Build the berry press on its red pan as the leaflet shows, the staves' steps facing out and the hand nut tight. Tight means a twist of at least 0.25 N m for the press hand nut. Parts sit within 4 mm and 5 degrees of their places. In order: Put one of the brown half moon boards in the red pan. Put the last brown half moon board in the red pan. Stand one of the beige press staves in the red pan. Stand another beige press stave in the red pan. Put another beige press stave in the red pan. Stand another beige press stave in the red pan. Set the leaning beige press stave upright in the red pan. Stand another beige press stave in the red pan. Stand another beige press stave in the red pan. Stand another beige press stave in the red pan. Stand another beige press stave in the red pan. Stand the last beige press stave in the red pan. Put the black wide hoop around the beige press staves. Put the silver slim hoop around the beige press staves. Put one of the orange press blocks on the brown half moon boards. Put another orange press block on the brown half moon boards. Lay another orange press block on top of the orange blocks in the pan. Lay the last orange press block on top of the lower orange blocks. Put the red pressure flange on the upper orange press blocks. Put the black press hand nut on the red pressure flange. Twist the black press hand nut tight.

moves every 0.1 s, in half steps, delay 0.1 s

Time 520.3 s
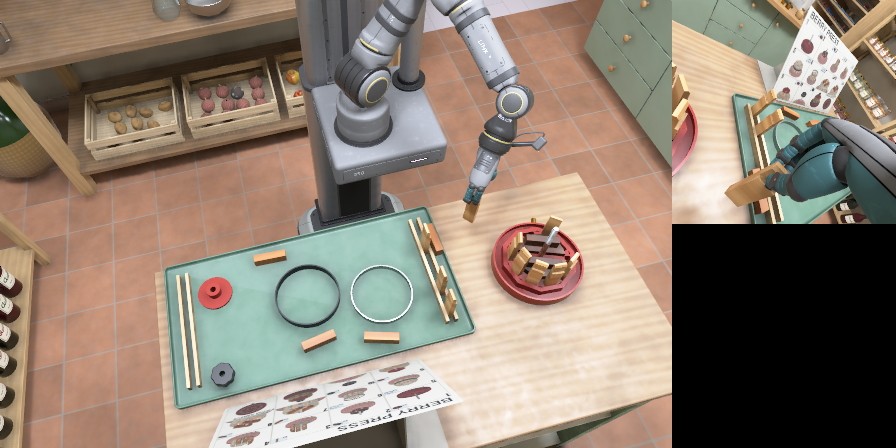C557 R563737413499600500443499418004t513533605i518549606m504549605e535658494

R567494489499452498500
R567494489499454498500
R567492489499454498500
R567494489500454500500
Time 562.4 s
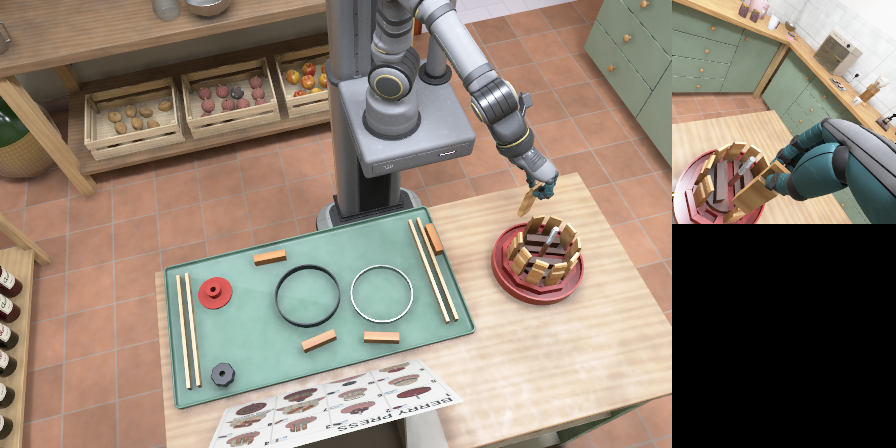C557 R585713401515598511567498425004t513533605i518550605m503549605e520648480

R513602512499478498500
R507608506
R501604502500494500500e569514478
R500596500
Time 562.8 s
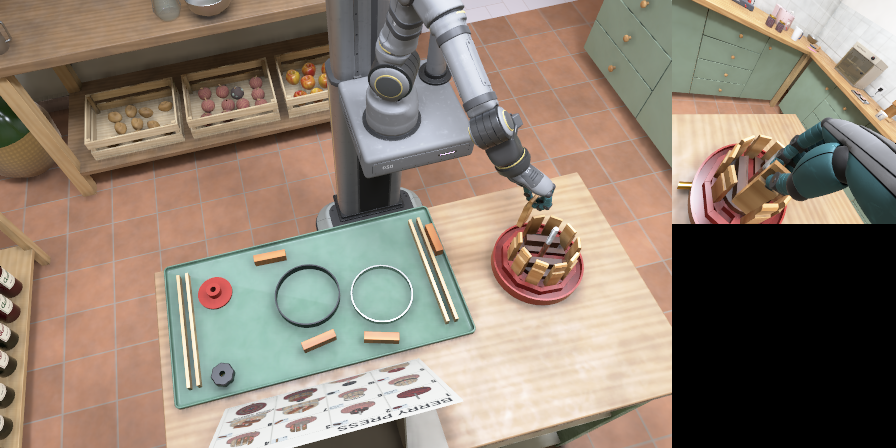C557 R587729404514598512575497434004t513533605i518549605m503549605e529649477

R500578496
R500560496
R500538496
hold
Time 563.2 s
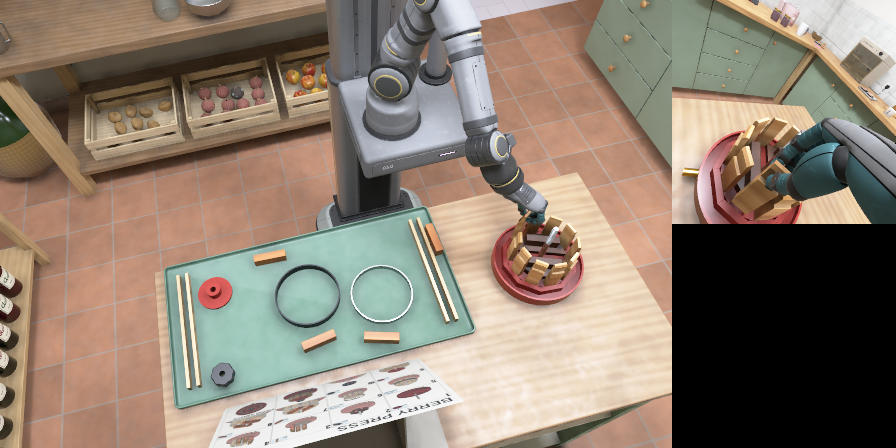C557 R588742403514598513576498435004t512533605i518549605m503549605e539651473

hold
hold
hold
R499500498498502501500
R501500497
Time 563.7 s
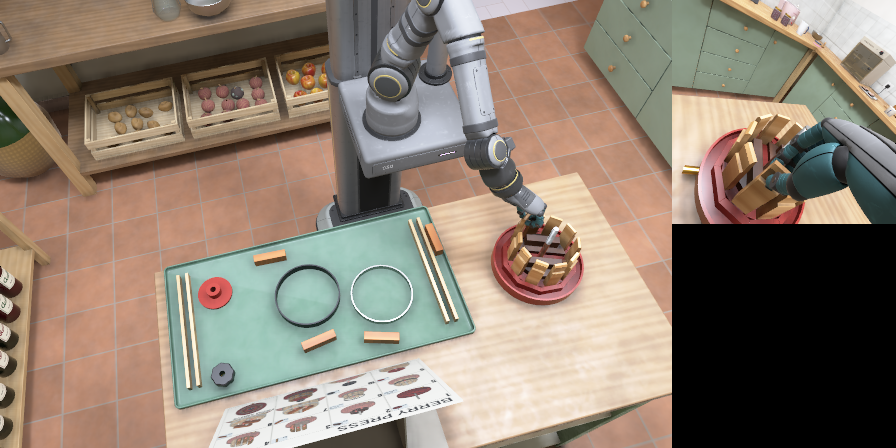C557 R588744403514598512576498435004t512533605i518549605m503549605e540652472

R502500499496504501500
R504502499496504501500
R504504499496504501500
R503506497496504501500
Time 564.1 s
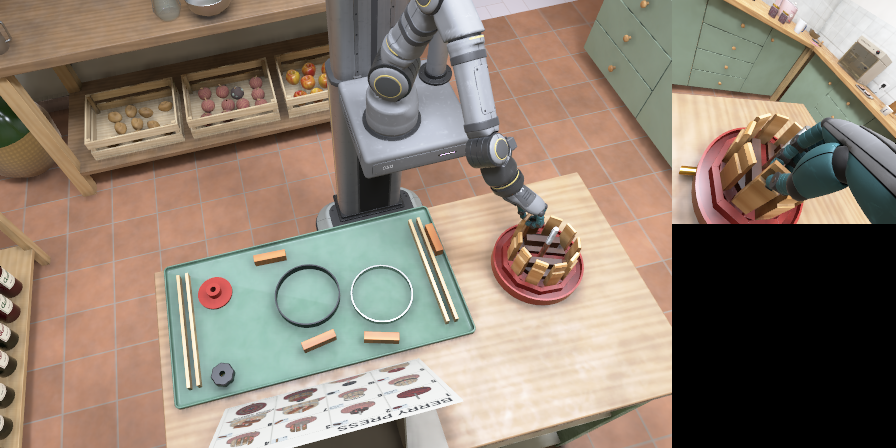C557 R588744403513599510574497433004t512533605i518549605m503549605e540652473

R501508497
R499510498
hold
hold
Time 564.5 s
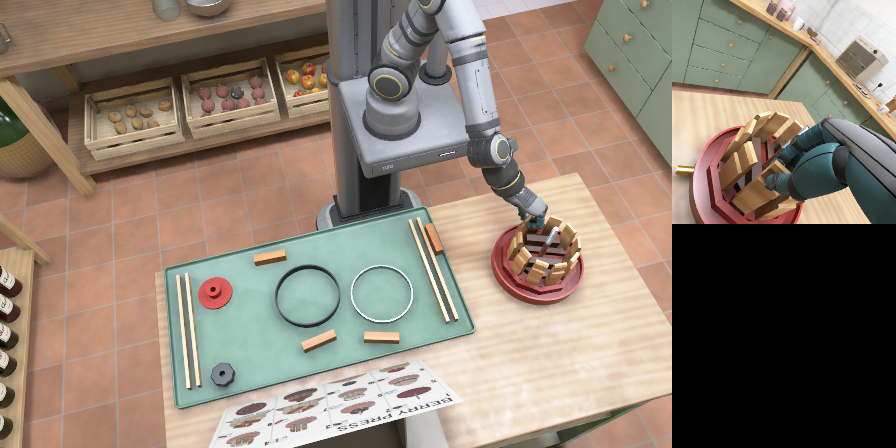C557 R589745403513599509573496432004t512533605i518549605m503549605e541652473

R497502499
hold
hold
hold
R500504500
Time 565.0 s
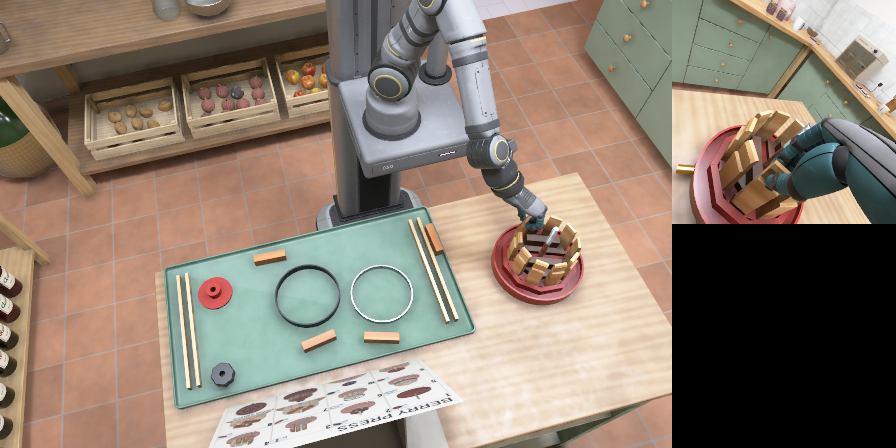C557 R588746403513599509573496432004t512533605i518549605m503549605e541652472

R500510500
R500518500
R499522498
R499526498
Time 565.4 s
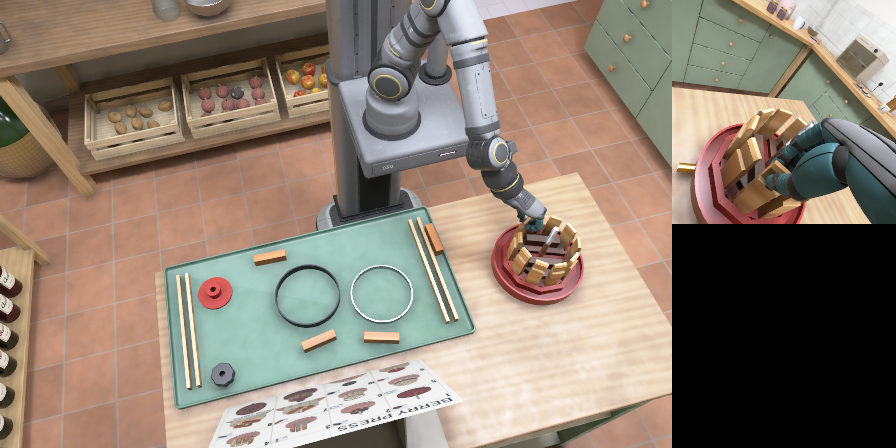C557 R589748403513599509573497432004t512533605i518549605m503549605e542653472

R497528499
R497520499
hold
hold
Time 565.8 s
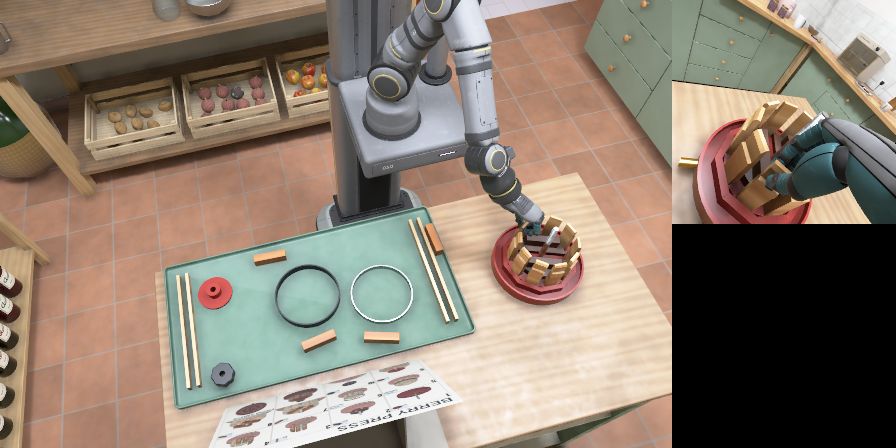C557 R589751403513599509573496432003t512533605i518549605m503549605e544654470

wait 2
Rt499502499i500497499m500497499
Rt500500501i500500501m500499500
Rt500499500i500501500m500501500
Ri500502500m500502500
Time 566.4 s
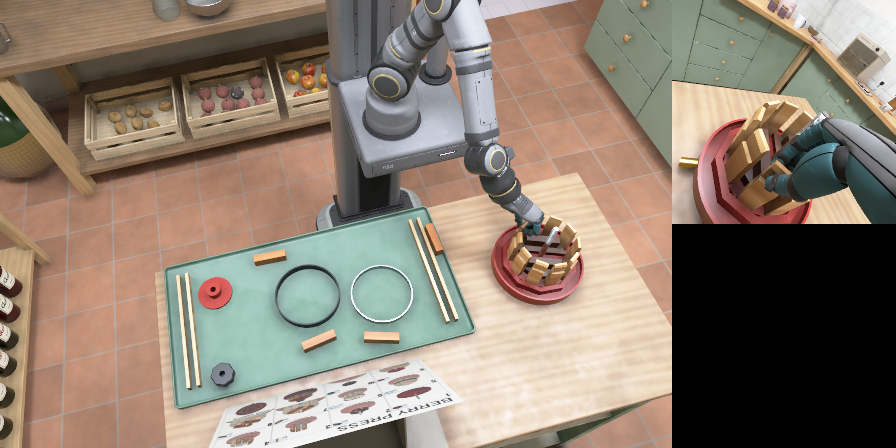C557 R588752403513599509573496432005t512531605i518550606m503549605e545654470

Rt500499499i500503499m500503500
R500496500t500498500i499503500m500503500
R500484500t500490500i500508500m500508500
R497466499t500490500i501507500m501507500
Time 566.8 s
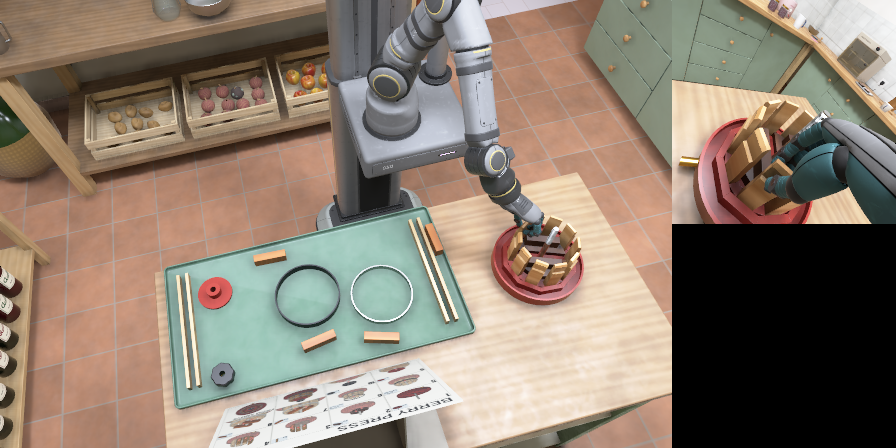C557 R589752403513599509573497432009t512530605i518553605m503552605e545654470

R492442497i502503500m502504500
R480426493501498502500
R450436481499496503500
R418458469498494505500i501500500
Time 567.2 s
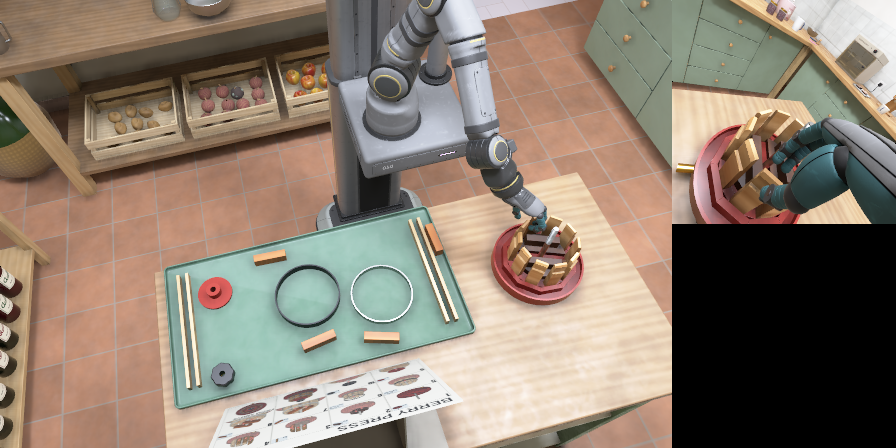C557 R588744403513599509574496432025t512521605i519558606m505558605e540652473

R391486460496494506500
R378508457497494508500e498504479
R374522456497494508500e513510467
R373528454496494506500e522516457
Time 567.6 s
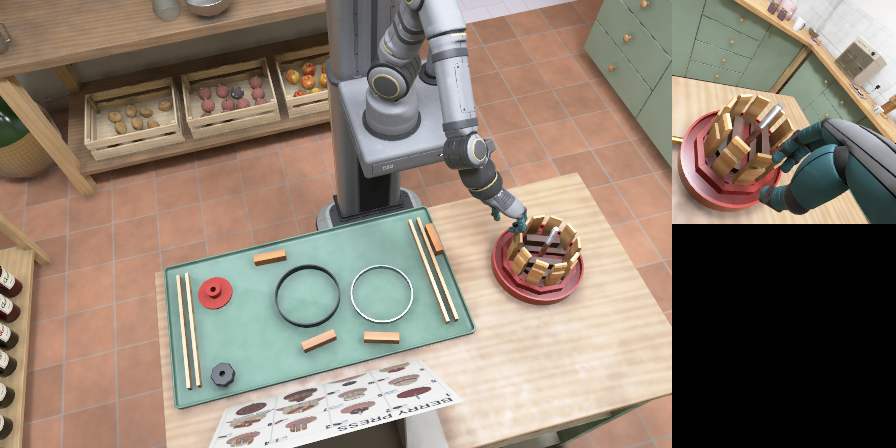C557 R573740397510599507576497435025t512521605i520558606m505558605e534651472

R371530455496494506500
R371530455496494506500
R371530455496494506500
R371530455496494506500
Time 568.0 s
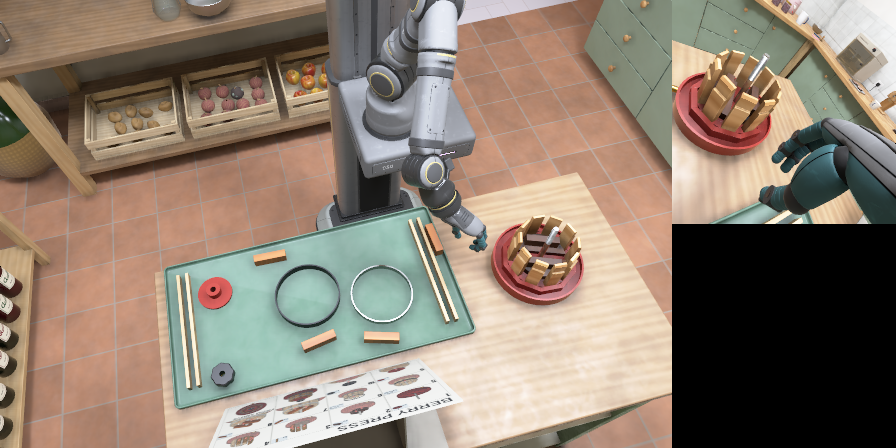C557 R552745390506600505578499438025t512521605i520558606m505558605e538654464

R371530455495496504500
R371530455495496504500e488546417
R373530454495496504500e480552415
R372530457
